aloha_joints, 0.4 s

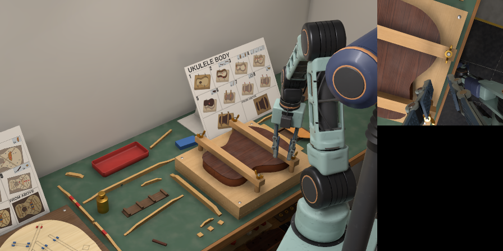R joints 41 16 -17 124 7 41 17, 243 -317 113, 0 0 -100, -99 -17 0, 32. Torso joints 427. Base. Camera -154 1111 1216, 38 -73 -57, -88 -47 1
[0.717, 0.283, -0.294, 2.167, 0.130, 0.708, 0.299, 0.23, 0.427, 0.000, 0.000, 0.000]

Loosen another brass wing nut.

[0.728, 0.368, -0.422, 2.065, 0.219, 0.747, 0.669, 0.23, 0.427, 0.000, 0.000, 0.000]
